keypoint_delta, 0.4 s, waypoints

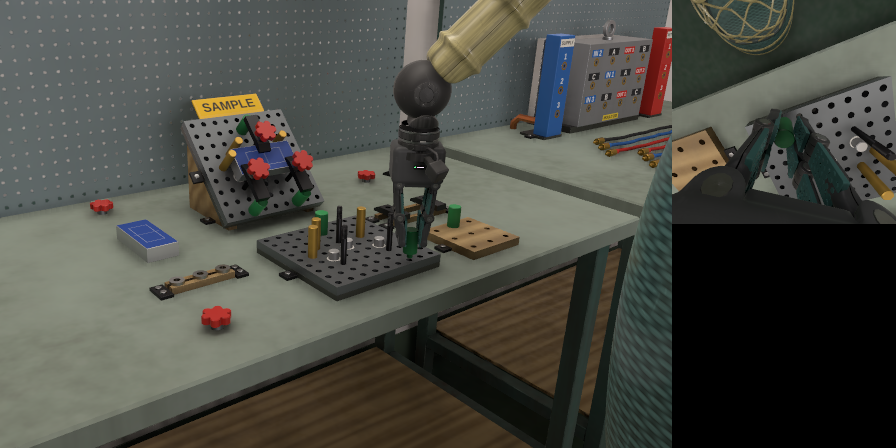R 137 413 1052, 0 100 2, -100 0 -3, 20. Base. Camera 489, 1 36 93, 100 -3 0

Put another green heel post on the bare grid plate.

R500502501480501498520501499 B500500500
